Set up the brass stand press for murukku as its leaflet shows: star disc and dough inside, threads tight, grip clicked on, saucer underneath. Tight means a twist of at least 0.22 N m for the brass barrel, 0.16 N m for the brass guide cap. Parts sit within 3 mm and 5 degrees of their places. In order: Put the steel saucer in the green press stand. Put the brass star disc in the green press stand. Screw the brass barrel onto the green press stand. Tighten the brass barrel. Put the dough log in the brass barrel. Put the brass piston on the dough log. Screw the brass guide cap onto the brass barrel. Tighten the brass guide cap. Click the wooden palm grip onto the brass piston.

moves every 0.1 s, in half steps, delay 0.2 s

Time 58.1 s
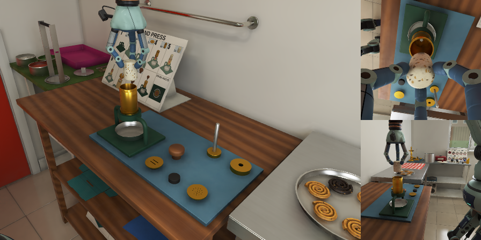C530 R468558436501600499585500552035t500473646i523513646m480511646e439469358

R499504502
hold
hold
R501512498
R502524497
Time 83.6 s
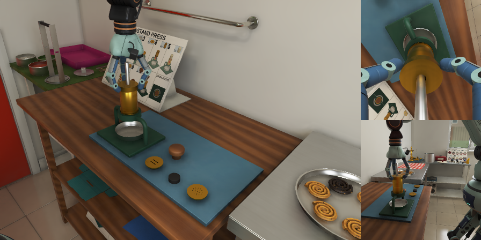C530 R466576437499600500401499513058t500463647i533519646m468518646e440474365

R500500500498582499500t500502499i497498499m503498499
R500500500498600499500t500506498i492496498m507495498
R500502500500602500500t500511497i487493496m511492496
R500500500500602500500i487494496
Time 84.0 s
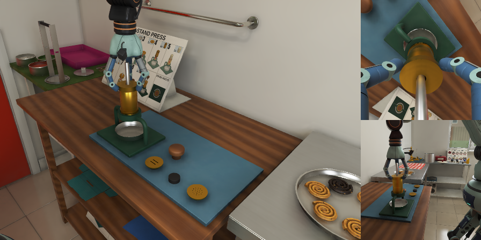C530 R466576437500600500415500553056t500464646i532518647m469518646e440474365

R500500500500600500500
R500500500500602500500m511493497
R500500500499604502500
R500500500499602502500
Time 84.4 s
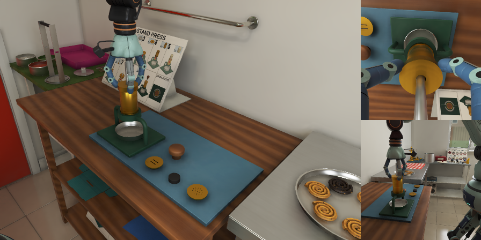C530 R466576437500600501476499597054t500465646i531517646m470517646e440474365

R500500500498600499500
R500500500498600499500
R500498500500602500500
R500498500500602500500
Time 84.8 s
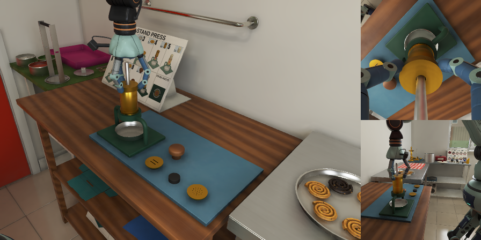C530 R466576437500600500551500586054t500465646i531517646m470517646e440474365

R500500500500604500500
R499500502500604500500
R500498500500602500500
R500498500500602500500
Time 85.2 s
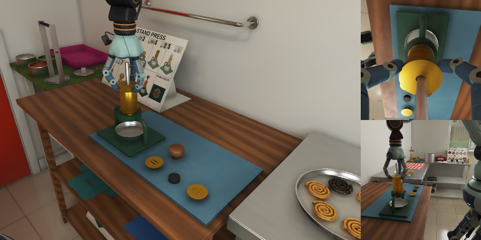C530 R466576437500600500597500526054t500465646i531518646m470517646e440474365

R500498500499602502500
R500498500499604502500
R500500500498602499500
R500498500498602499500
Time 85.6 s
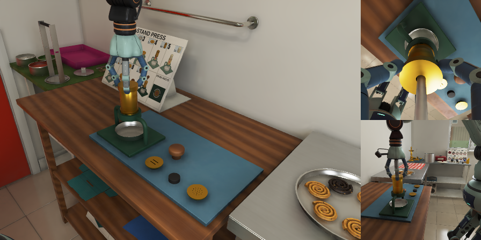C530 R466576437499600500582501442054t500465646i531518646m469517646e440474365

R500498500500604500500
R500498500500602500500
R500498500498594499500
R500498500498558499500
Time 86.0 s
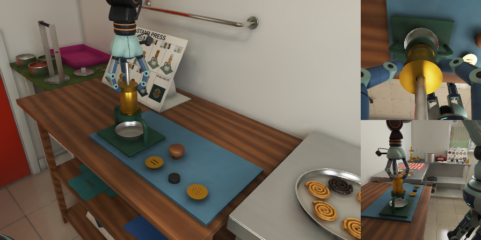C530 R466576437500600500517500402054t500465646i531518646m469517646e440474365

R500498500500520500500
hold
hold
hold
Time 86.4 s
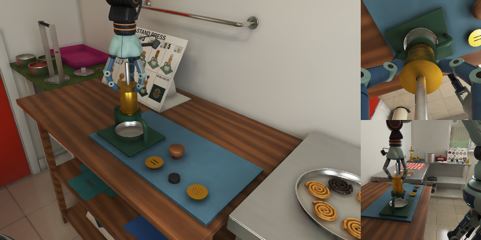C530 R466576437500600500491500400054t500465646i531518646m469517646e440474365

hold
hold
R500496500
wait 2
R500498500500498500500t500507498i492495498m509494497
R500498500500494500500t500502499i497498499m503498499
R500496500500492500500t500499500i501500500m499501500
R500496500500486500500t500497500i503501500m497502500
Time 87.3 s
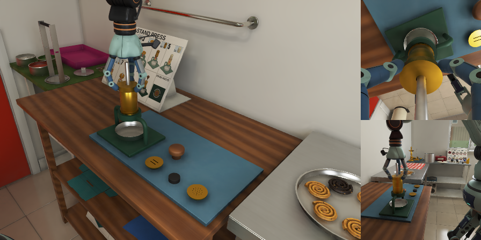C530 R466576437500600500493500400054t500465646i531518646m469517646e440474365

R500498500500452500500t500496500i504502500m497502500
R500500500500416500500
R500502500502402501500i502501500m498501500
R500502500502398501500t500498500m499501500
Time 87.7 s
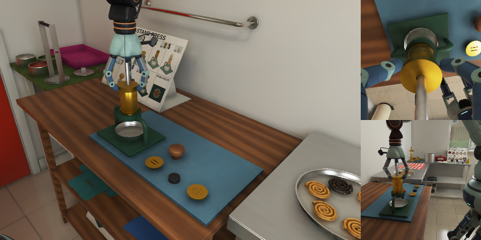C530 R466575437500600500519500402061t500462646i534520646m466519647e440474365

R501500498500398500500
R500500500500398500500
R500500500502400501500
R500500500502400501500
